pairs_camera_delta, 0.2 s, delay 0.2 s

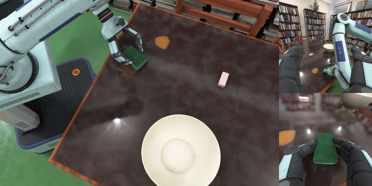R -23 -156 976, 57 76 32, -68 65 -34, 43, tips 0 -34 177, 15 31 178, -15 33 178. L -111 -512 763, 45 84 -30, -89 40 -23, 152, tips 0 92 177, 15 -91 178, -15 -91 178. Camera 1586, -6 -39 -92

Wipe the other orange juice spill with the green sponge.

R: position x=+22 y=-16 z=-19 rotation rx=-0.5 ry=-3.6 rz=-10.1 grip=-15 thumb thumb_x=+0 thumb_y=+4 thumb_z=-1 index index_x=+0 index_y=-2 index_z=+0 middle middle_x=+0 middle_y=-5 middle_z=-1 | L: position x=+0 y=+0 z=+0
